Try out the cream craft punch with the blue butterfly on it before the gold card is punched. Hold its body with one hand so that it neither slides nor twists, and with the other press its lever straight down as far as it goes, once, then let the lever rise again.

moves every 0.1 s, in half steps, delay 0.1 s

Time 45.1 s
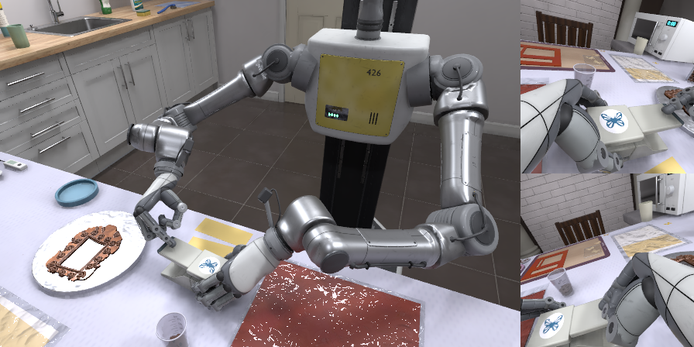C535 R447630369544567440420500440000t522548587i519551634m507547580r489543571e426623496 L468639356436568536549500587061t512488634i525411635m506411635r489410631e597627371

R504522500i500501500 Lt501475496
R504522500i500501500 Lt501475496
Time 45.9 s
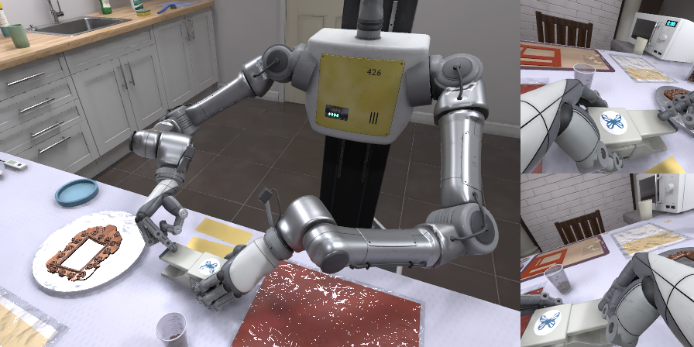C535 R446632369544566439420499440000t522547587i519550634m507547580r489543571e427624497 L468639356437568536550500587060t512487634i524411635m506410635r489410632e597627371

R506512501e506510494 Lt501476496
R506498501i499504501 Lt500476496
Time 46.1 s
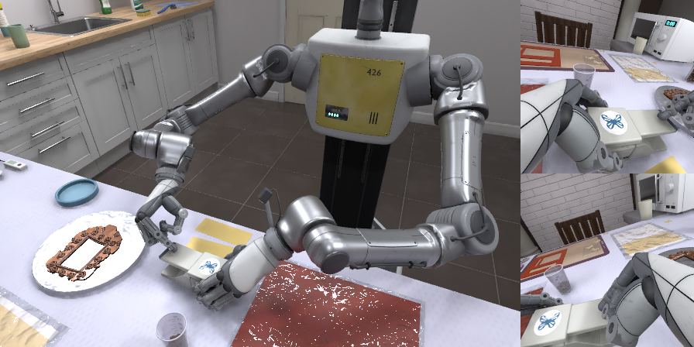C535 R446632369544566439420499440000t522547587i519550634m507547580r489543571e427625497 L468639356436568536549500587060t512487634i524411635m506410635r489410632e597627371

R504482500 Lt500476496
R504466500 Lt500475497
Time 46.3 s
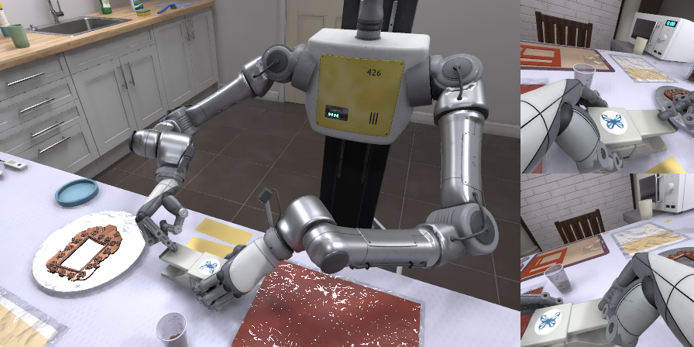C535 R447631369544567440420500440000t522547587i519551634m507547580r489543571e427624496 L468639356436568536549500587061t512488634i524411635m506411635r489410632e597627371

R504460500i498506502 Lt500475497
R503456502i498507502 Lt500475496
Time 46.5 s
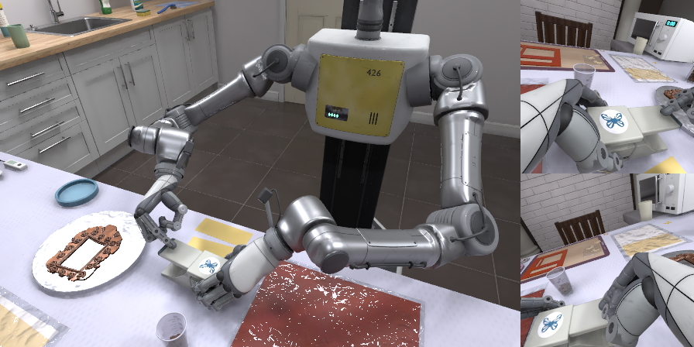C535 R447628369544567440420500440000t522547587i519552634m507547580r489543571e426622495 L468639356436568536549500587061t512488634i524411635m506411635r489410632e597627371

R502462501i500499500 Lt500475496i500514499
Lt500475496
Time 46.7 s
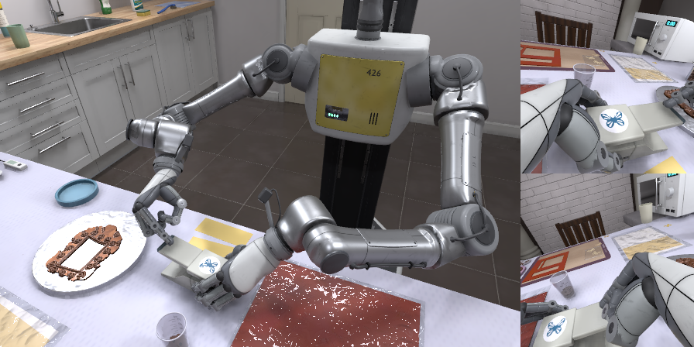C535 R447623369544567440420500440000t522547587i518557636m507547580r489543571e425619494 L468639356437568536549500587061t512488634i524411635m506411635r489410632e597627371

Lt500475496
R503498502i500497499 Lt500475496
